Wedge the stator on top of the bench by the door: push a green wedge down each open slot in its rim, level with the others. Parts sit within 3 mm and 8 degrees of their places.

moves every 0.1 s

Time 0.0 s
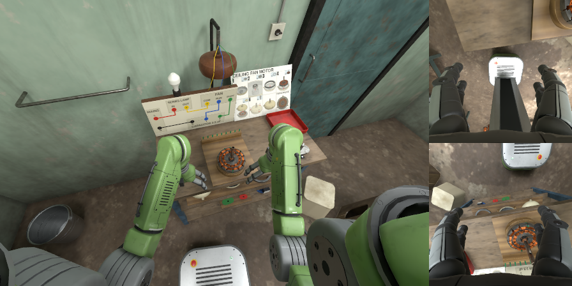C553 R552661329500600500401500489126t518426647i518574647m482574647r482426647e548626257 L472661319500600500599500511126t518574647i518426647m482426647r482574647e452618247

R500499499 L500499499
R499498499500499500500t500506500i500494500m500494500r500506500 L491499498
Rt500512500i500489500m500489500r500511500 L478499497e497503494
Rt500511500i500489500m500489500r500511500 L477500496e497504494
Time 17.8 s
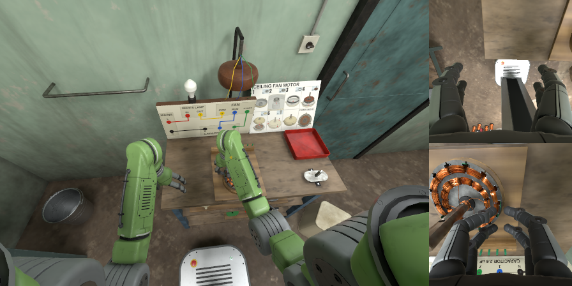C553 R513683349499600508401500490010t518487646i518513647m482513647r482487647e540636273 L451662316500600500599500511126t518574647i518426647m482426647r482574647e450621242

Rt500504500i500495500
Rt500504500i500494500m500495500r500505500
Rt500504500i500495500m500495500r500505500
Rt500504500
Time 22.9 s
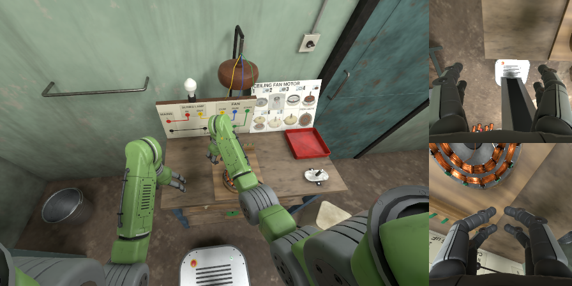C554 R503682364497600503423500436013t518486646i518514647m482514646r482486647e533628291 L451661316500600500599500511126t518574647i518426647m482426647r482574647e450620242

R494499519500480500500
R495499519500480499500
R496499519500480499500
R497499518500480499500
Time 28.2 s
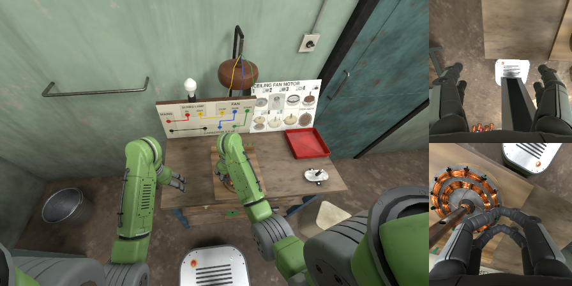C553 R513683340500600500415500447000t518495645i518505646m482506645r482496645e541635270 L451661316500600500599500511126t518574647i518426647m482426647r482574647e450621243

hold
hold
hold
R500499500
R500498501
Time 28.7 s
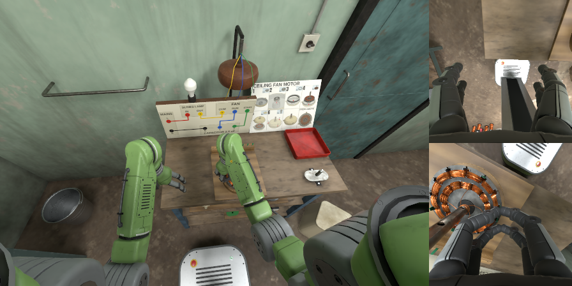C553 R513684340500600500415500447000t518495645i518505646m482506645r482496645e541635270 L451661316500600500599500511126t518574647i518426647m482426647r482574647e450621243

hold
hold
hold
R500501499
R500502498
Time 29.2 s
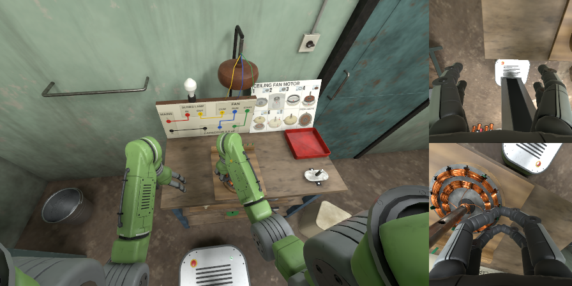C553 R513683340500600500415500447000t518495645i518505646m482506645r482496645e541635270 L451661316500600500599500511126t518574647i518426647m482426647r482574647e450621243

R500504498e500499498
R500505499e500499498
R501505499e500501499
R501507498e501503499
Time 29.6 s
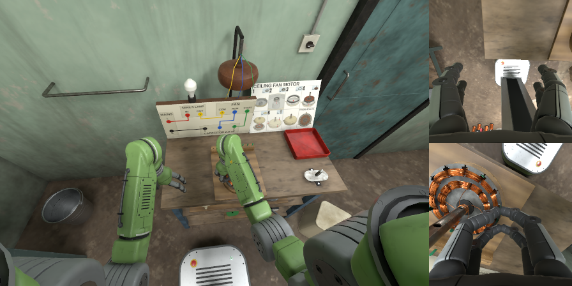C553 R513685340500600500415500447000t518495645i518505646m482506645r482496645e541635270 L451661316500600500599500511126t518574647i518426647m482426647r482574647e450621243

Re501502498
hold
R501503499
hold
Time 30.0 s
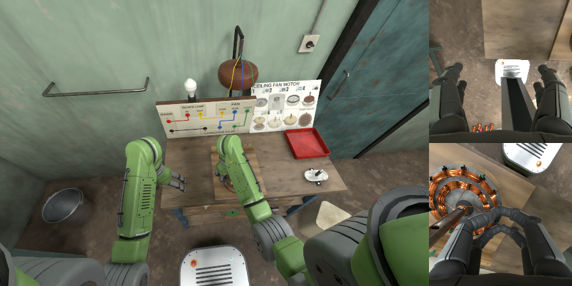C553 R513686340500600500415500447000t518495645i518505646m482506645r482496645e541635270 L451661317500600500599500511126t518574647i518426647m482426647r482574647e450621243

Rt500519489i500471482m500472483r500528482
R501502499t500507497i500489495m500490495r500510495
R501500499t500499500i500500501m500501500r500499500
R501499499502500501500t500499500i500501500m500501500
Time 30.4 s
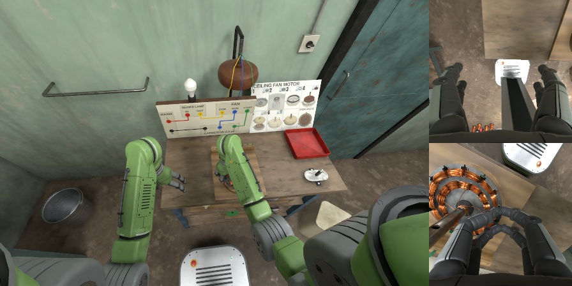C553 R513686341500600500415500447000t518493646i518506646m482507646r482495646e541635270 L451661316500600500599500511126t518574647i518426647m482426647r482574647e450621243

R501497499503500502500t500499500i500501500m500501500r500499500
R501491498505500503500t500498499i500502499m500501499r500499499
R501486498506500503500t500496500i500505500m500503500r500495500
R500489498505500503500t500494500i500506499m500504500r500494500
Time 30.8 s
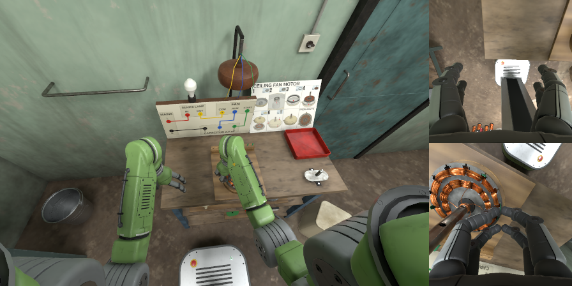C554 R513683340497600505415500447001t518491645i518508646m482509645r482493645e542636266 L451661316500600500599500511126t518574647i518426647m482426647r482574647e450621242

Rt500496501i500505500m500504501r500494501
R500500499500500500500m500503501r500496501
Ri500501501m500502501
hold
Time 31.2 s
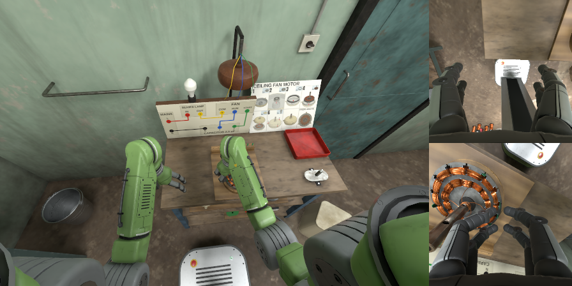C553 R513682340496600507415500447011t518487646i518514646m482513646r482487646e543636265 L451661316500600500599500511126t518574647i518426647m482426647r482574647e450621243

Rt500502500i500499500m500498500r500502500
Rt500504500i500495500m500495500r500505500
hold
Rt500504500i500496500m500495500r500505500
